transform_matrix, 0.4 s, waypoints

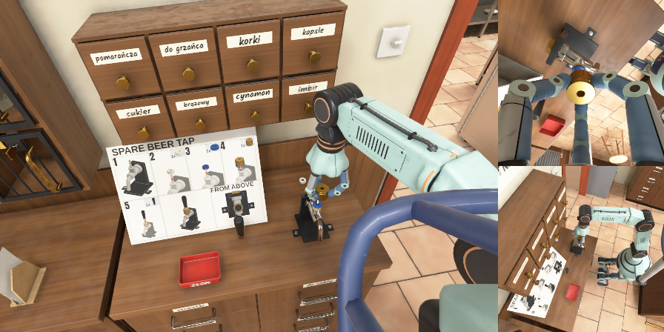R 465 43 187, 0 1 -100, -99 15 0, 28, tips 0 -22 146, 19 11 146, -19 11 146. Base. Camera 66 345 746, 69 -20 -69, -33 -94 -6
matrix: -0.148 -0.989 0.003 0.465 -0.989 0.148 0.006 0.043 -0.007 -0.002 -1.000 0.187; gripper: 0.028; thumb: 0.000 -0.022 0.146; index: 0.019 0.011 0.146; middle: -0.019 0.011 0.146
base: 0.000 0.000 0.000

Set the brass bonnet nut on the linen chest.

matrix: -0.761 -0.649 0.000 0.451 -0.649 0.761 0.006 -0.036 -0.004 0.004 -1.000 0.181; gripper: 0.014; thumb: 0.000 -0.008 0.140; index: 0.000 0.000 0.137; middle: -0.001 0.002 0.137
